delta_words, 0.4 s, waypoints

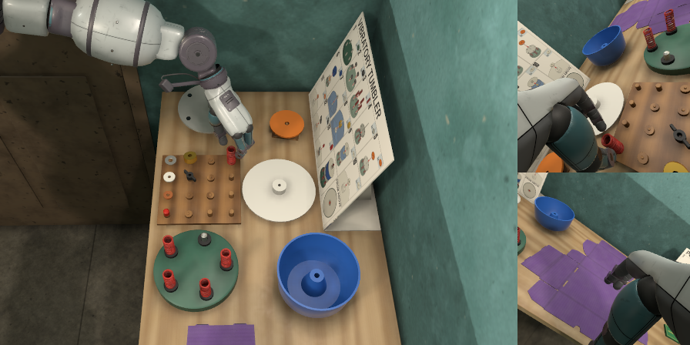R -202 891 94, 0 100 -1, 100 0 8, 119, tips 21 -14 152, 30 130 154, 6 130 154. L -30 1024 756, 1 100 1, -73 0 68, 18, tips 21 -31 153, 23 -85 155, 9 -55 93. Base. Camera 1098, 3 83 55, 100 -3 0

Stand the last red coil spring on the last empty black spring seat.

R right 0t500500500i500500500m500500500 L right 1 down 14 tipaway 0 close 1t500500500i500500500m500501500 B500500500
